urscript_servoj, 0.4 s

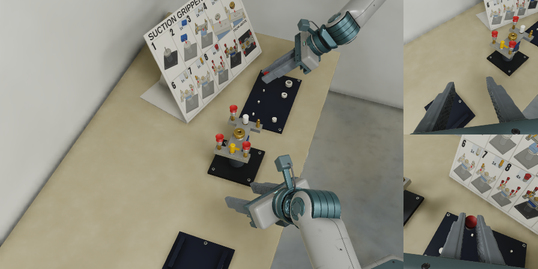R joints 109 55 -117 125 -132 53 73, 663 -239 997, 68 18 -71, 26 -97 0, 20. L joints 110 73 -99 131 -101 51 31, 581 263 1093, 60 -42 -68, -57 -82 0, 58. Torso joints 682. Base. Camera 428 942 2062, 23 -63 -75, -94 -35 1
servoj([1.9035, 0.9591, -2.0416, 2.1899, -2.3017, 0.9308, 1.2811]) # right
rq_move(216) # right
servoj([1.9176, 1.2731, -1.7345, 2.2940, -1.7710, 0.8876, 0.5350]) # left
rq_move(140) # left
set_torso([0.682])
set_base([0.000, 0.000, 0.0000])

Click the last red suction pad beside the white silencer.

servoj([1.9468, 0.7877, -1.9773, 2.2140, -2.2113, 0.9517, 1.2988]) # right
rq_move(255) # right
servoj([1.9181, 1.2735, -1.7342, 2.2941, -1.7700, 0.8876, 0.5343]) # left
set_base([0.000, 0.000, 0.0004])
